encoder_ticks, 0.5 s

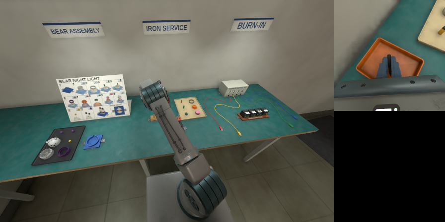R joints -25 58 -17 68 -37 48 -84, 770 61 26, 39 -56 -73, -82 -58 0, 8. Torso joints 429. Camera 4 138 642, 69 -10 -72, -15 -99 0
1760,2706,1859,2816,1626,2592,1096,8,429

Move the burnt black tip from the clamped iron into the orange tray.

1760,2711,1858,2815,1625,2589,1099,28,429
